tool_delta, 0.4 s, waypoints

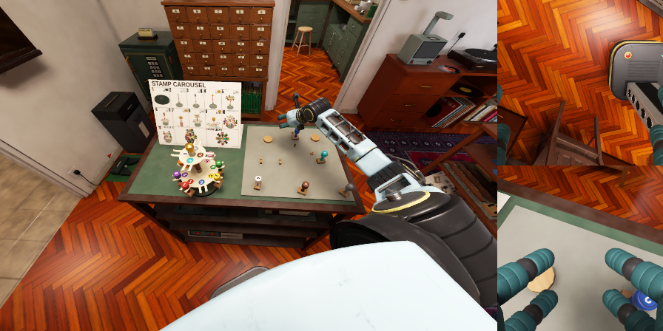R 175 484 629, -24 71 66, 94 0 33, 37, tips 19 -27 131, 19 26 131, -19 26 131, -19 -26 131. L -509 223 -55, 0 100 0, 90 0 43, 112, tips 19 66 131, 19 -66 131, -19 -66 131, -19 66 131. Base. Head -26 52. Camera 622, 0 79 61, 100 0 0

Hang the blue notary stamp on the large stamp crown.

R496577511485501513499t500501500i500500500m500500500r500500500 L500500500 B500500500 E500500
